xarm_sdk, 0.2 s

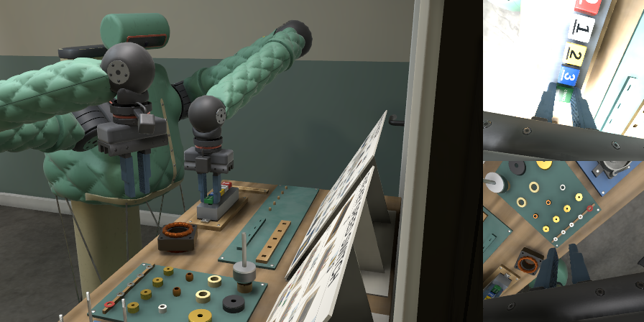R 659 -622 197, 0 0 -100, -29 -96 0, 18. L 583 -302 58, 0 0 -100, 97 23 0, 23. Camera 1260 -1222 491, -51 81 -29, 85 53 -1
right.set_servo_cartesian([658.9, -622.3, 196.5, 179.9, 0.1, -16.9])
right.set_gripper_position(141)
left.set_servo_cartesian([583.0, -302.0, 58.4, 180.0, -0.2, 103.1])
left.set_gripper_position(177)

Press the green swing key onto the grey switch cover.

right.set_servo_cartesian([658.2, -621.8, 197.5, 179.9, 0.1, -16.9])
left.set_servo_cartesian([582.6, -301.9, 60.5, 179.8, -0.2, 103.1])
left.set_gripper_position(92)
